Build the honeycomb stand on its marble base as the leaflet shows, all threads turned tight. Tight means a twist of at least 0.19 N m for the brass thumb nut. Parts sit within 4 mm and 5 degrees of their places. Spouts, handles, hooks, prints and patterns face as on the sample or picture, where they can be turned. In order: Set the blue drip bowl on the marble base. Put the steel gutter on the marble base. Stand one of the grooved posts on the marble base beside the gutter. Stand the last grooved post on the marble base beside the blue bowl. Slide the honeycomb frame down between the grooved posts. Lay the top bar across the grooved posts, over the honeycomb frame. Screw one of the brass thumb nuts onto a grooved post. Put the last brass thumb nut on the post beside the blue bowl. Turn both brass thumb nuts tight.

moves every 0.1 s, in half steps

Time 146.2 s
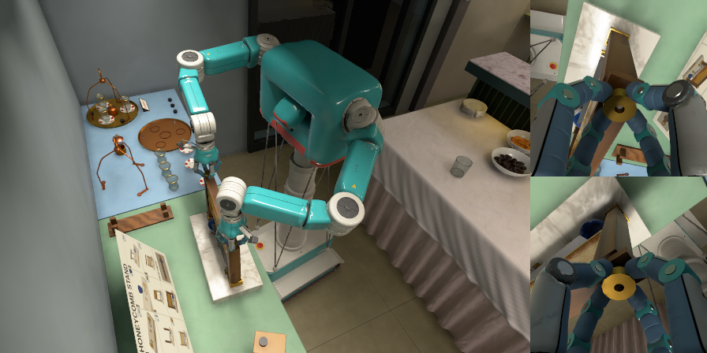C545 R459715463500600500590500543020t500484622i516500622m500517622r484500623e440652533 L486714391499600500489500401019t500517622i516500623m500485622r483500622e558671387

R503494502500606500500 L502496501500604500500i461499465r539499466
R502494501500606500500 L502496501500604500500i461499465r539499466
R502492501500606500500e500494500 L502496501500606500500i461499465m500538466r539499466
R502494501499606502500e501488498 L502496501500606500500i461498465r539498466
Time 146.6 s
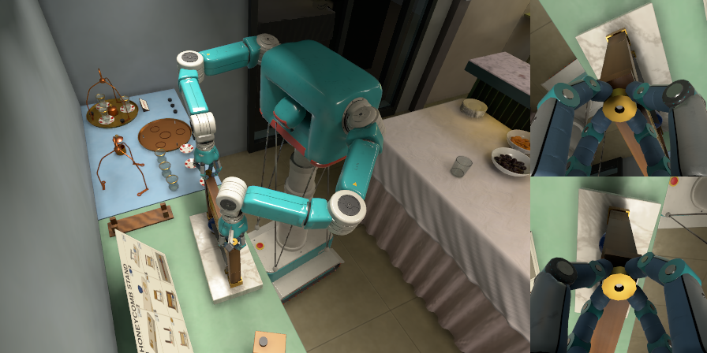C545 R459715463500600500594500467020t500484622i516500622m500517622r484500623e440652533 L486714391499600500423499437019t500517622i516500623m500485622r483500622e558669386

R502494501499606502500 L501496503500604500500i461498465r539498466
R502494501500606500500 L501496503499604502500i461498465r539498466e501494498
R503492502500606500500 L503496502500606500500i461498465r539498466
R502492501500606500500 L503496502500606500500i461498465r539498466
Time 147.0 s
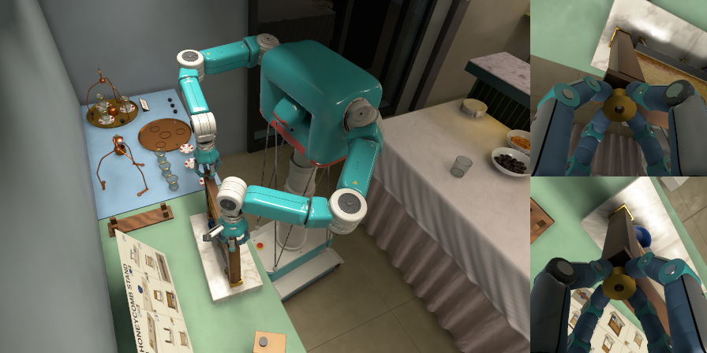C545 R459715463500600500544500410020t500484622i516500622m500517622r484500623e440651533 L486714391499600500400499508019t500517622i516500622m500485622r483500622e558667386

R502494501500606500500e501490498 L502496501500604500500i461498465r539498466
R502494501500606500500 L502496501500606500500i461498465r539498466
R502494501500606500500 L502496501500606500500i461498465r539498466
R502494501500606500500 L502496501500604500500i461498465r539498466
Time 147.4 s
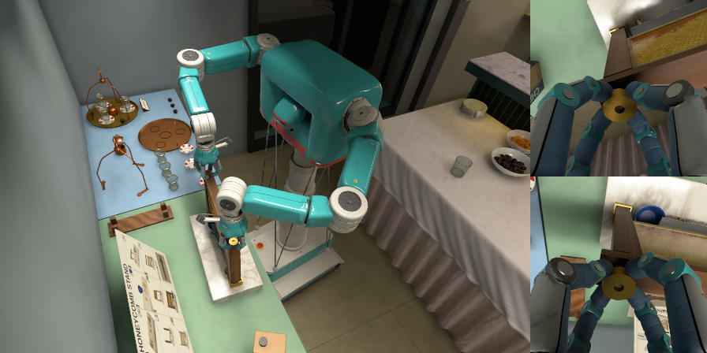C545 R459715463500600500468500405020t500484622i516500622m500517622r484500623e440651532 L486714391499600500435499576019t500517622i516500622m500485622r483500622e558665385

R502494501499606502500 L502496501500604500500i461498465r539498466
R503494502499606502500e500494500 L503496502500606500500i461498465r539498466
R503494502498604499500 L503496502500606500500i461498465r539498465e500502500
R501492503498606499500 L502496501500606500500i461498466r539498466
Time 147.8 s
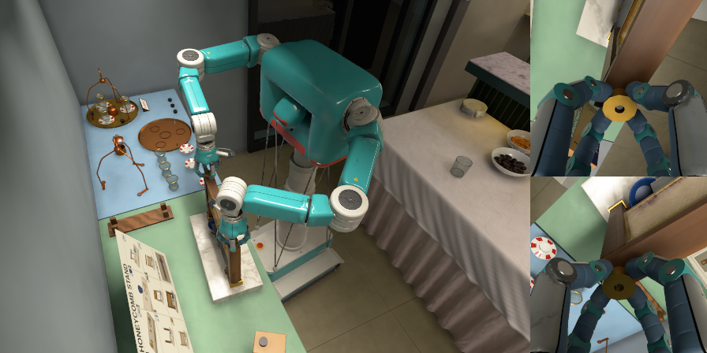C545 R459716463500600500411500454020t500484622i516500622m500517622r484500623e440650532 L486714391499600500506500600019t500517622i516500622m500485622r483500622e559664385

R501492503500606500500 L502496501500604500500i461498466r539498466
R502494501499606502500e501490498 L502496501500604500500i461497465r539497466
R502494501499606502500 L502496501500606500500i461497465r539497466
R502492501500606500500 L502496501500606500500i461497466r539497466
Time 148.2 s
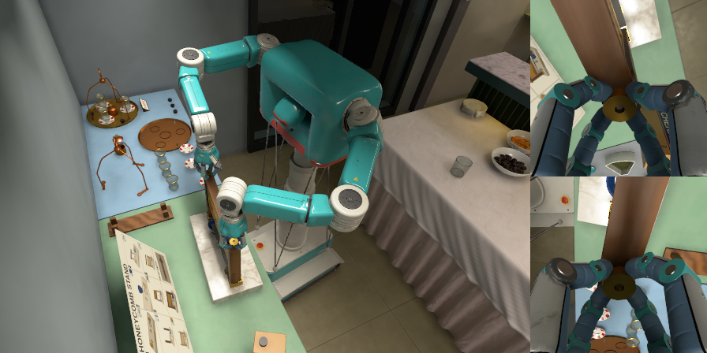C545 R459716463500600499405500530020t500484622i516500622m500517622r484500623e440649532 L486714391499600500574501567019t500517622i516500623m500485622r483500622e559663385

R502492501500606500500 L502496501500604500500i461497465r539497466
R502494501500600500500 L502496501500598500500i461497465r539497466
R503494502500562500500e500492500 L503496502500562500500i461497465r539497466
R501492503499524502500 L503496502500524500500i461497466r539497466
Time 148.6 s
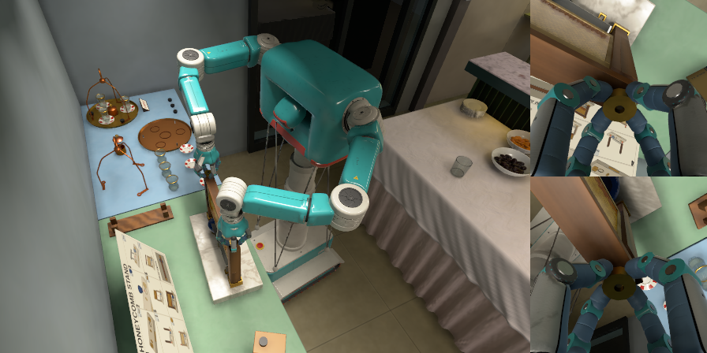C545 R459716463500600500442500582020t500484622i516500622m500517622r484500623e440649532 L486714391499600500600501509019t500517622i516500622m500485622r483500622e559662385

R501492503 Li461497466r539497466
R502494501500500500500 Li461497466r539497466
Li461497466r539497466
Li461497466m500539466r539497466
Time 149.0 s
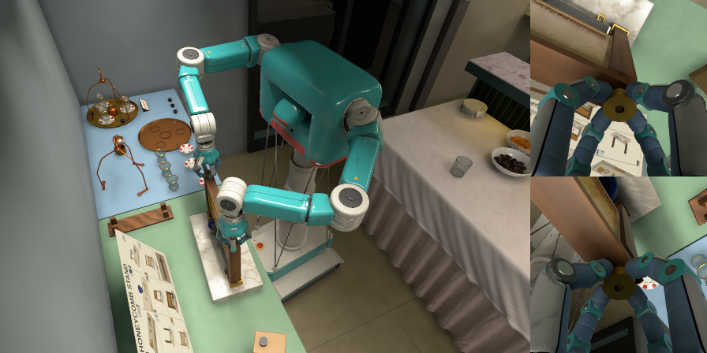C545 R459716463500600500444500583020t500484622i516500622m500517622r484500623e440649532 L486714391499600500600501507019t500517622i516500623m500485622r483500622e559662385

Rt500523486i469500478m500468477r533500476 Lt500477485i468498476m500532476r532498476
Rt500508496i488500494m500487494r513500494 Lt500491496i487499494m500513494r513499494
Rt500499500i501500500m500501500r499500500 Lt500501500i501500500m500499500r499500500
Rt500498500i502500500m500502500r498500500 Lt500502500i502500500m500498500r498500500
Rt500497500i503500500m500503500r497500500 Lt500503500i503500500m500497500r497500500
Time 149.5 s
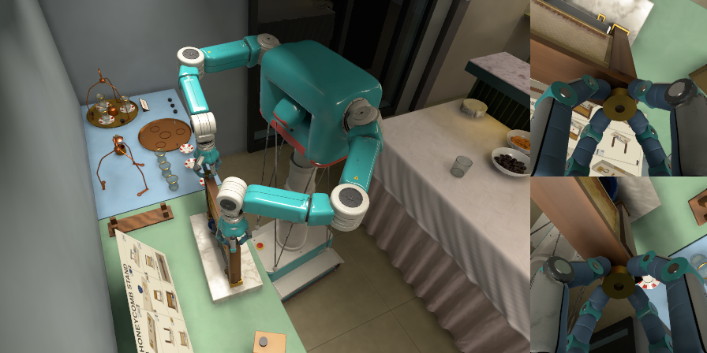C545 R459715463500600500444500583025t500481623i519500623m500520623r481500623e440649532 L486714391499600500600501507025t500520623i519500623m500482623r481500623e559662385

Rt500497499i503500499m500503499r497500499 Lt500503500i503500500m500497500r497500500
Rt500496500i504500500m500504500r496500500
Lt500501500i503500500m500496500r498500500
Lt500501500i503500500r498500500
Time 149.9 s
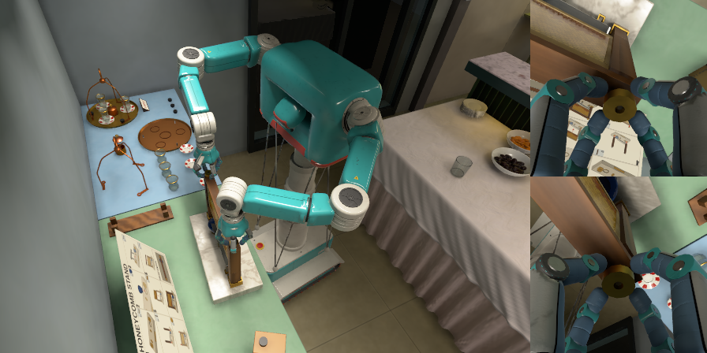C545 R459715463500600500444500583032t500477623i522500622m500523623r477500623e440649532 L486714391499600500600501507030t500522623i522500623m500479623r478500623e559662385

Lm500497500r498500500
R502496501500492500500i501500501 L502496501500492500500t500501500
R502496501500456500500t500499501 L502496501500458500500i501500500
R502498501500418500500t500499500 L502496501500418500500
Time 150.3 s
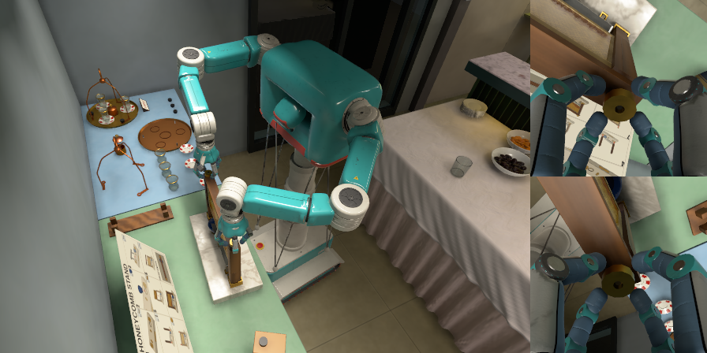C545 R459715463500600500428500569034t500477623i524500623m500524623r477500623e440649532 L486714391499600501596501528033t500523623i523500623m500477623r477500623e559662385

R502498501500400500500 L502498501500398500500
R502496501500396500500e500498500 L502498501499396502500
R501496503500394500500 L502496501499396502500
R501496503500394500500 L502496501500396500500
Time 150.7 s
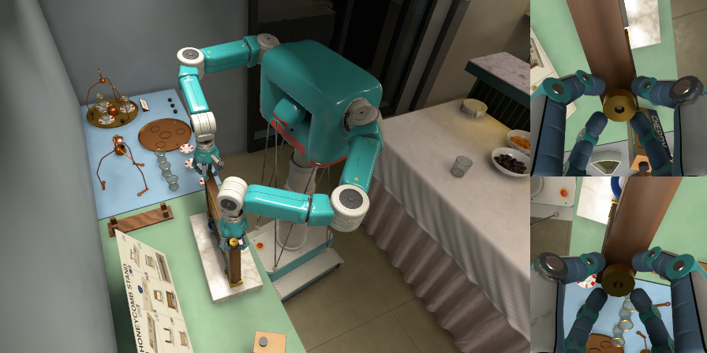C545 R459715463500600500400500499034t500476623i524500623m500524623r477500623e440649532 L486714391498600500550501587033t500523623i524500623m500477623r476500623e559663385

R502498501500394500500 L501498503500394500500
R502498501500394500500 L501498503500394500500
R502498501500394500500e500498500 L502496501500396500500
R502498501500394500500 L502496501500396500500
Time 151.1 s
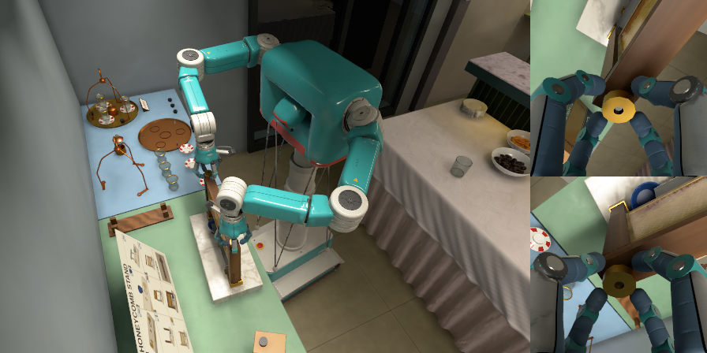C545 R459715463500600499430500429034t500476623i524500623m500524623r477500623e440650533 L486714391499600500475499597033t500523623i524500623m500477623r476500623e558664385

R502496501500394500500 L502496501499394502500
R502498501500394500500 L502498501499394502500
R502496501500394500500 L502498501500394500500
R502496501500394500500e500500500 L502498501500396500500
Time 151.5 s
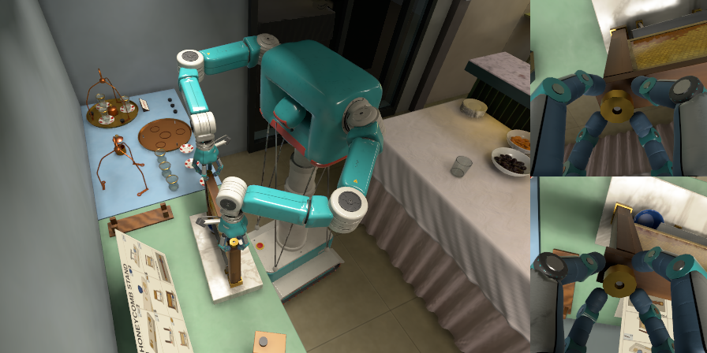C545 R459715463500600500500500400034t500476623i524500623m500524623r477500623e440651533 L486714391499600500414499551033t500523623i524500623m500477623r476500623e558665385

R502498501500394500500 L502496501500396500500
R502498501500394500500 L502496501499394502500
R502498501500394500500 L502496501499394502500
R502496501499394502500e500496500 L502496501500396500500
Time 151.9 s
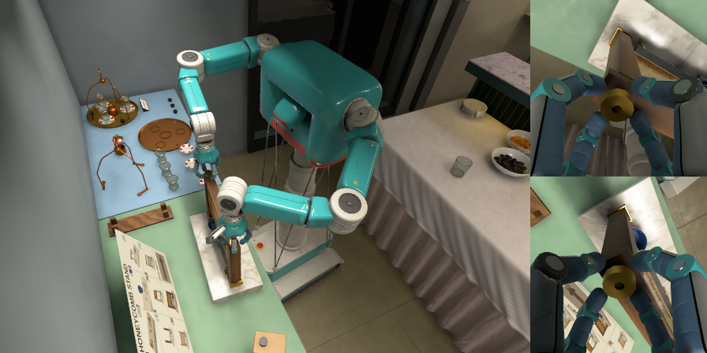C545 R459715463500600500570499429034t500476623i524500623m500524623r477500623e440652533 L486714391498600500403499477033t500523623i524500623m500477623r476500623e559667386

R502496501499396502500 L502498501500396500500e499518504
R502496501500396500500 L502498501500396500500
R502498501502394501500 L501498503500394500500
R502498501500394500500 L500496500499394502500
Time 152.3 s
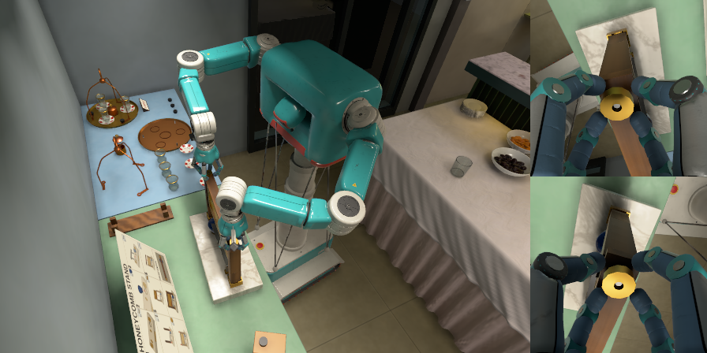C545 R459715463500600500600500498034t500476623i524500623m500524623r477500623e440652533 L486714391499600500447500415033t500523623i524500623m500477623r476500623e558670386

R502498501500394500500e500498500 L502498501499396502500
R502496501500394500500 L502496501500396500500
R502496501500394500500 L501496503500396500500
R501498503500394500500 L502496501500394500500
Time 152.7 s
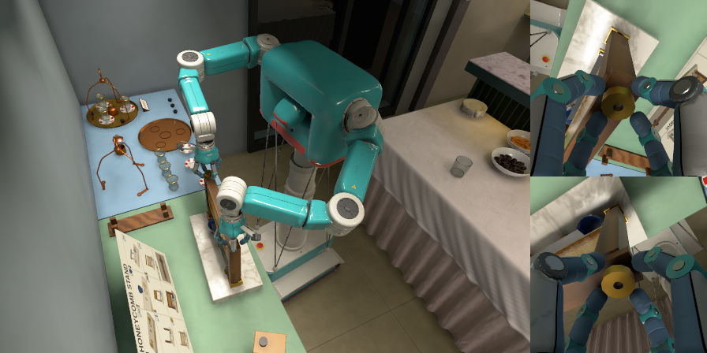C545 R459715463500600500572500569034t500476623i524500623m500524623r477500623e440652533 L486714391499600500521500402033t500523623i524500623m500477623r476500623e558672387

R502498501500394500500 L502496501500394500500
R502496501500396500500e500498500 L502498501500396500500
R502496501500394500500 L502498501499396502500
R502496501500402500500 L502498501499402502500
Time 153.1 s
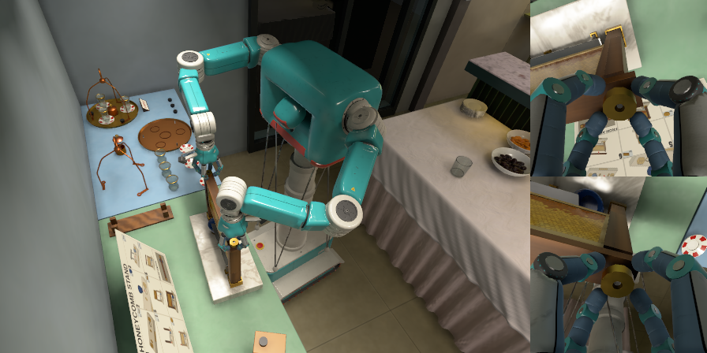C545 R459715463500600500504500600034t500476623i524500623m500524623r477500623e440652533 L486714391499600500583501444033t500523623i524500623m500477623r476500623e557675388

R502498501500438500500 L501496503502438501500
R502498501499476502500 L502496501500476500500
hold
R502496501500500500500t500504500i495500500m500497500r505500500 Lt500497500i496500500m500504500r504500500
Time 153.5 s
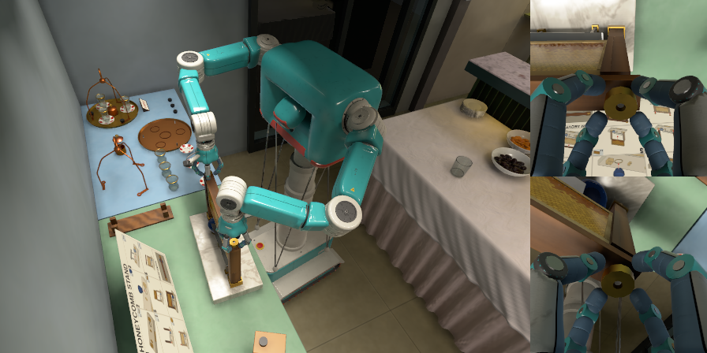C545 R459715463500600499485500599034t500476623i524500623m500524623r477500623e440653533 L486714391499600500592501460033t500523623i524500623m500477623r477500623e557676388

Rt500505500i494500500m500496500 L502498501t500496500i495500500r505500500
Rr506500499 Lt500496500i495500500m500505500
R502498501t500505500i494500499m500496500r506500499 Lt500496500i495500500m500505500r505500500
Rt500501500i496500500m500496501r501500500 Lt500501500i495500500m500505500r505500500
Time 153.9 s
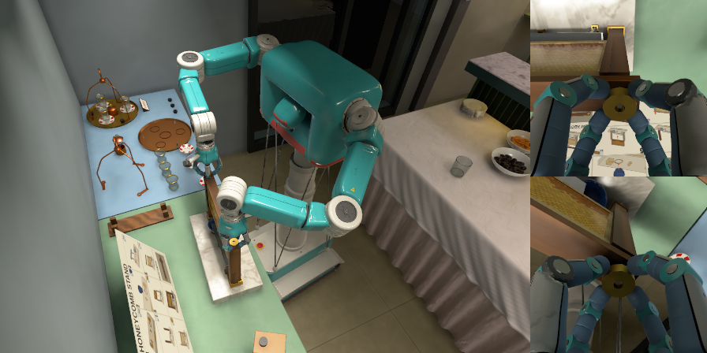C545 R459715463500600500485500599025t500481623i519500624m500519623r481500623e440653533 L486714391499600500592501460024t500520623i519500624m500482623r481500623e557676388

Rt500499500i499500500m500496501 Li499500500m500505500r501500500
Rt500502499i497500499m500499499r503500499 Lt500499500i498500499m500501500r502500499
Rt500515493i480500489m500483490r520500489 Lt500486494i481500490m500517490r519500490
Rt500526485i466500475m500469477r535500476 Lt500475486i466500476m500532476r534500476
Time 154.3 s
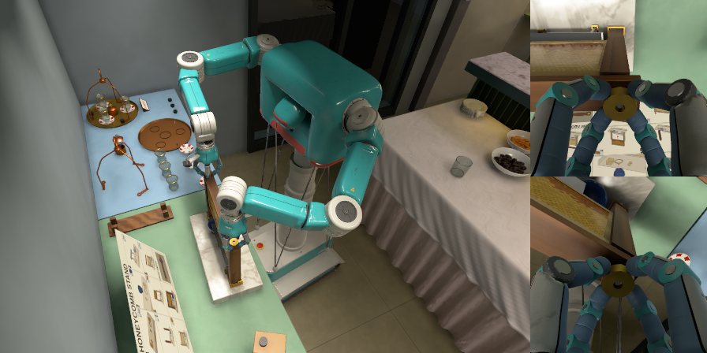C545 R459715463500600500485500599022t500482623i517500623m500517622r482500623e440653533 L486714391499600500592501460021t500519623i517500623m500484623r483500623e557676388

Rt500531477i459500463m500461466r541500464 Lt500469478i459500463m500539464r541500464
Rt500530478i460500464m500462467r540500465 Li460500464m500538466
Ri460500465m500463468 Lr539500465
Rr539500466 Li460500465
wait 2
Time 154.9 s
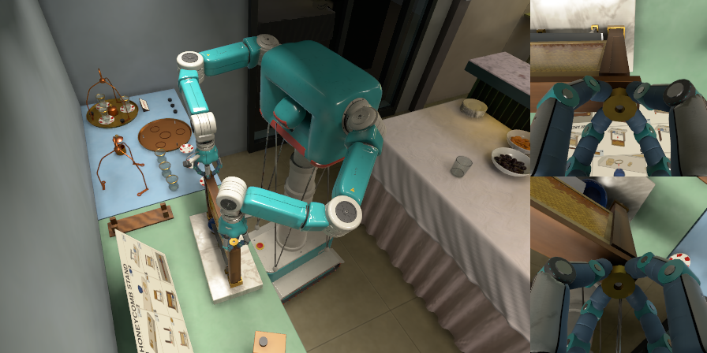C545 R459715463500600500485500599020t500484622i516500622m500517622r483500622e440653533 L486714391499600500592501460019t500518622i516500622m500485622r484500622e557676388

R502496501500542500500e501494498 L502494501500542500500
R502496501500586500500 L502494501500586500500
R501496503500604500500 L502496501500604500500
R501496503500606500500 L502496501500604500500
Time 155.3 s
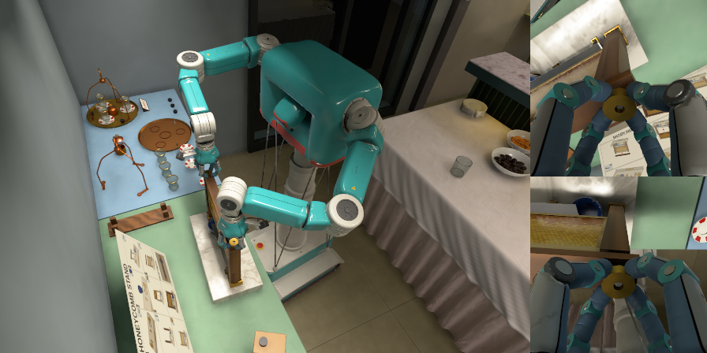C545 R459715463500600500543500590020t500484622i516500622m500516622r483500622e440652533 L486714391499600500554501416019t500518622i516500622m500485622r484500622e558674388

R501496503499606502500e500492500 L502496501500604500500
R502496501499606502500 L502496501500606500500
R502496501500606500500 L502496501500606500500
R502496501500606500500 L502496501500604500500e499494497
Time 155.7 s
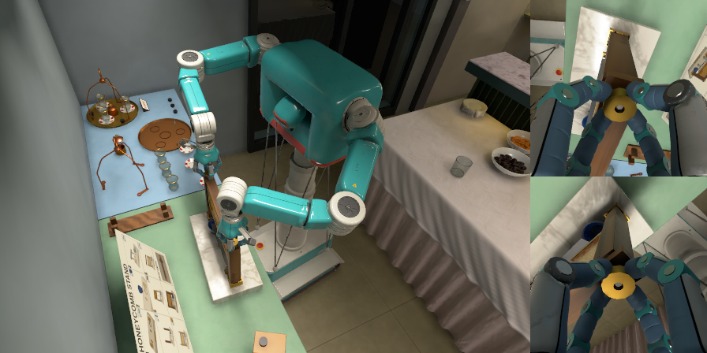C545 R459715463500600499594500534020t500484622i516500622m500517622r483500622e440652533 L486714391499600500479500402019t500518622i516500622m500485622r484500622e558671387

R502496501500606500500 L502496501500604500500
R502496501500604500500e500496500 L502496501500604500500
R502496501500606500500 L502496501500606500500
R502496501500606500500 L502496501500606500500
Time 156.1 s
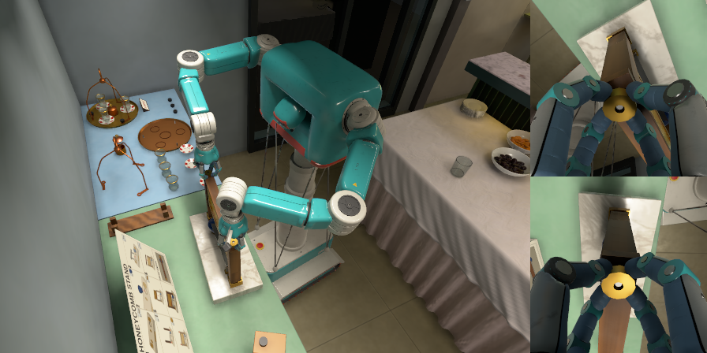C545 R459715463500600500591500458020t500484622i516500622m500516622r483500622e440652533 L486714391499600501417499444019t500518622i516500622m500485622r484500622e558669386

R502496501500606500500 L502496501500606500500
R502496501500606500500e501494498 L501496503500606500500
R502496501500606500500 L501496503500604500500
R502496501499606502500 L502496501500606500500i460499465m500538467r539499466
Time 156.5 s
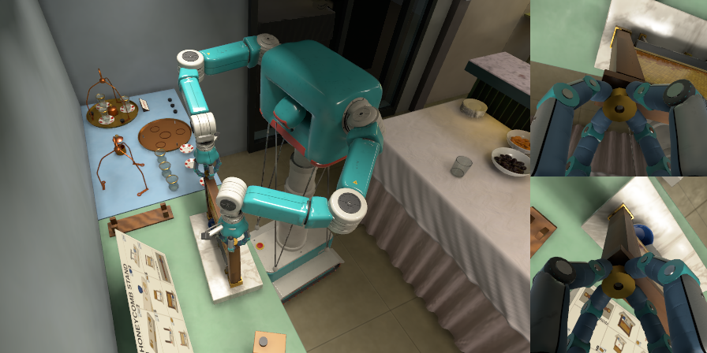C545 R459715463500600500536500407020t500484622i516500622m500516622r483500622e440651533 L486714391499600500402499518019t500517622i516500622m500485622r484500622e558667386

R502496501499606502500 L502496501500606500500
R501496503500606500500e500496500 L502496501500606500500i460499465r539499466
R501496503498606499500 L502496501500606500500i460499465r539499466
R501496503498606499500 L502496501500604500500i460499465r539499466
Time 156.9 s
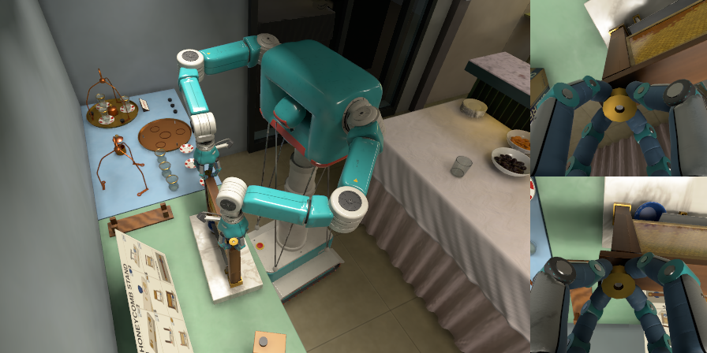C545 R459715463500600499460500408020t500484622i516500622m500517622r483500622e440651533 L486714391499600500442499582019t500518622i516500622m500485622r484500622e558665385

R502496501500606500500e501494498 L501496503500604500500i460499465r539498466
R502496501500606500500 L501496503500606500500i460498465r539498466
R502496501499606502500 L502496501500606500500i460498465r539498466
R501496503499606502500 L502496501500604500500i460498465r539498466
